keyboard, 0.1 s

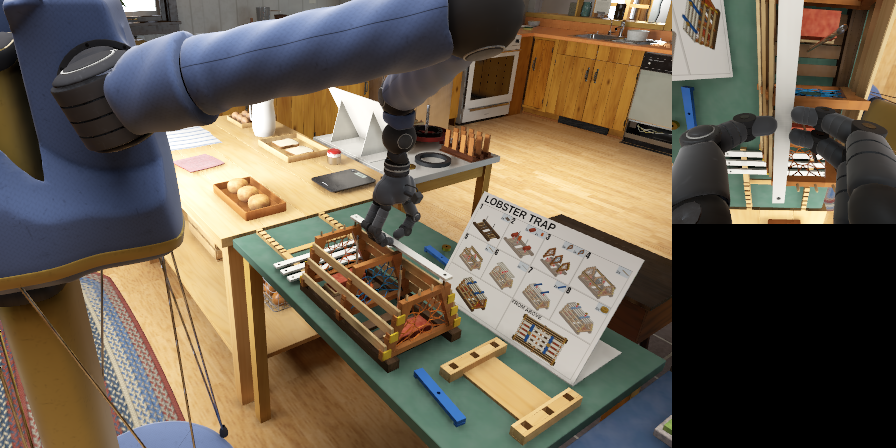R 145 608 1118, -1 100 0, -84 -1 -54, 15, tips 0 -20 159, 15 17 160, -15 17 160. Camera 1575, 1 45 89, 100 -1 0

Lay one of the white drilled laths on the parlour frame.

> f2 x15
